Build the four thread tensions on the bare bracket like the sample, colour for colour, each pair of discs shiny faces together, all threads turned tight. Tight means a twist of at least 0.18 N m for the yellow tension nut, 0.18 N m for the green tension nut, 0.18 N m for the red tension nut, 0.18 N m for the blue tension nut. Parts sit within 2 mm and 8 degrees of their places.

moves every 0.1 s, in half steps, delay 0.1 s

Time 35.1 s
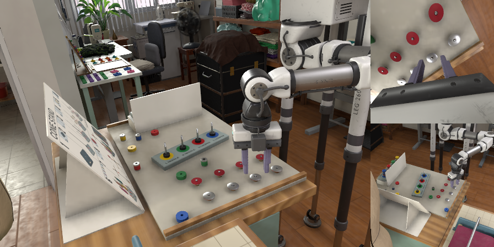C525 R537613408501600500600499493041e626550411

R498530501
R500522500
R500512500
hold
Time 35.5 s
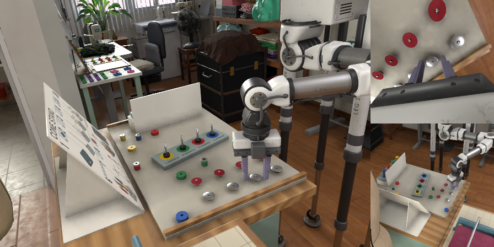C525 R537618408501600501600499493041e626552410

hold
hold
R500500500498500501460
hold
R500500500500500500500
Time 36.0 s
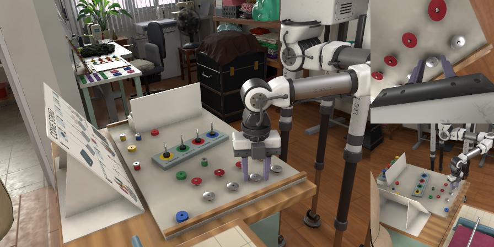C525 R537618408500600500600500493041e626553411

hold
hold
hold
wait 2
R500488500
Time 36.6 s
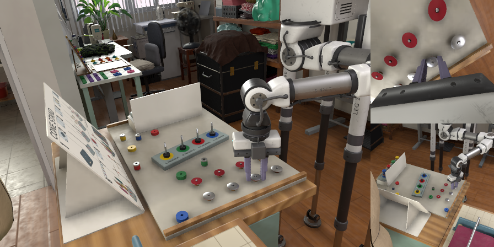C525 R537618408500600500600500493027e626553411

R496476502
R479470512
R458474523500498500500
R434476538
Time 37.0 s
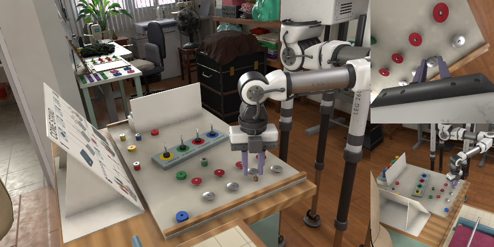C525 R534614409500600500600500493027e625551410

R415476549500498500500
R404476554
R404478554500498500500
R406478554
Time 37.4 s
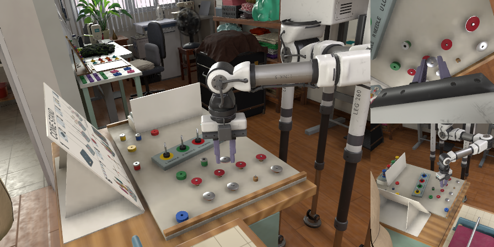C525 R516609419501600500600499495027e607547406

R406476554501498502500
R406476554501496502500
R406476554
R408478553500498500500
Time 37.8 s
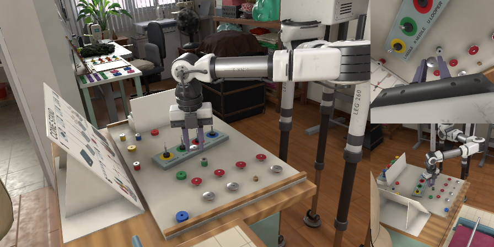C525 R496604430501600500600499497027e585544406

R411480551
R427488542
R447498529501498502500
R472510515
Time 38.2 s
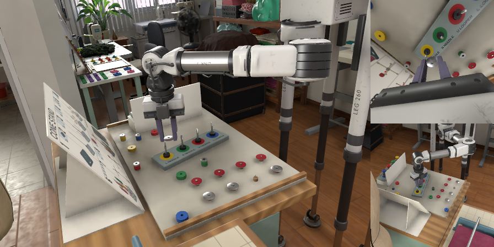C525 R479600439501600500600499498027e565542410

R489518506
R498514501
hold
hold
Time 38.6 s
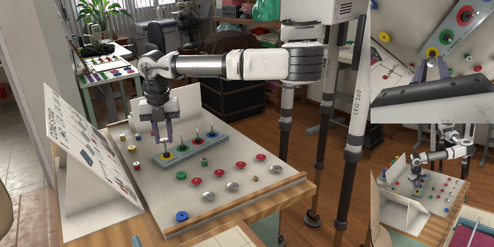C525 R476603441500600501600500499027e561544411

R502504499
R500508500
R500514500
R500514500
R500510500
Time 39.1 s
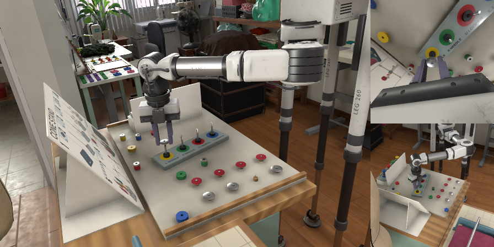C525 R476605441500600501600500499027e561545411

hold
hold
hold
R500516500
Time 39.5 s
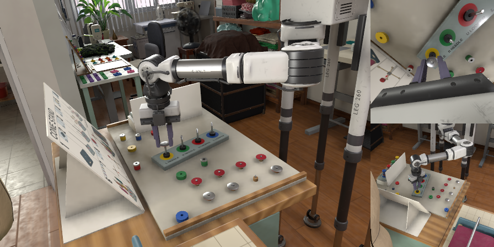C525 R476606441500600501600500499027e561545411

R500532500
R500538500
R500532500
R500522500
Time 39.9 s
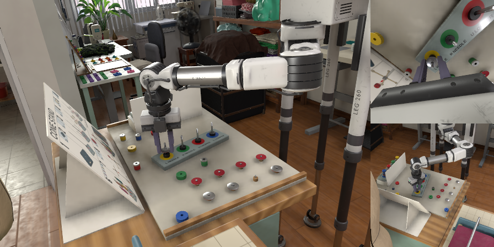C525 R476612441500600501600500499027e561548411

R500514500498500501514
hold
R500502500500500500500
hold
